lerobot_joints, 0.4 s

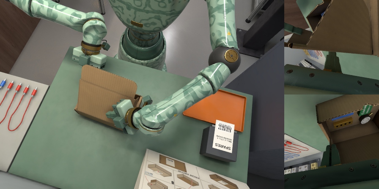R joints 93 28 -100 120 68 -104 134, 519 -78 915, 67 0 -74, 5 100 4, 2. L joints 86 27 -86 64 141 -69 8, 608 57 906, 0 -72 -70, 55 58 -60, 0. Torso joints 281. Base. Camera 741 188 1591, -34 -6 -94, -33 94 6
{"right_j1.pos": 92.5, "right_j2.pos": 28.0, "right_j3.pos": -100.0, "right_j4.pos": 119.9, "right_j5.pos": 68.3, "right_j6.pos": -104.2, "right_j7.pos": 134.2, "right_grip.pos": 2, "left_j1.pos": 86.4, "left_j2.pos": 26.8, "left_j3.pos": -86.2, "left_j4.pos": 64.1, "left_j5.pos": 140.9, "left_j6.pos": -69.2, "left_j7.pos": 8.3, "left_grip.pos": 0, "t1.pos": 280.8, "forward.pos": 0.0, "left.pos": 0.0, "turn_left.pos": 0.0}

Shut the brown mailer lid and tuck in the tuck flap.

{"right_j1.pos": 92.4, "right_j2.pos": 28.3, "right_j3.pos": -99.9, "right_j4.pos": 120.0, "right_j5.pos": 67.9, "right_j6.pos": -103.7, "right_j7.pos": 134.1, "right_grip.pos": 18, "left_j1.pos": 86.3, "left_j2.pos": 26.9, "left_j3.pos": -86.2, "left_j4.pos": 64.3, "left_j5.pos": 140.8, "left_j6.pos": -69.1, "left_j7.pos": 8.3, "left_grip.pos": 0, "t1.pos": 280.7, "forward.pos": 0.0, "left.pos": 0.0, "turn_left.pos": 0.0}
